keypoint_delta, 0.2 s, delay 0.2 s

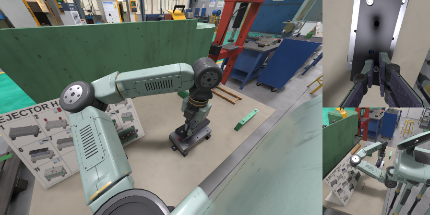R 120 374 277, 0 100 0, 70 0 -71, 8. Base. Camera 504, 0 67 74, 100 0 0

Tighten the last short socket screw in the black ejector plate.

R501500495526500503478500496 B500500500
